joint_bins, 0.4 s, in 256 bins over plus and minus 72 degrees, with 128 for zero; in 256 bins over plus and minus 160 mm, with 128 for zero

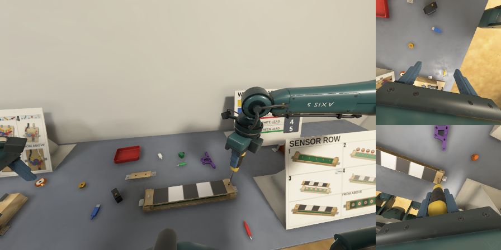R joints 122 54 -117 123 -75 80 31, 368 -212 186, -1 0 -100, 54 -84 0, 29. L joints 119 88 -105 123 -82 102 -55, 328 386 212, 0 0 -100, -100 0 0, 80. Torso joints 423. Base. Head -8 34. Camera 117 -12 519, 82 -11 -56, -14 -99 0

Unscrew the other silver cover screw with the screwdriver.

123 130 134 128 126 131 43 0 128 128 128 128 128 128 128 186 127 128 128 128 128 128
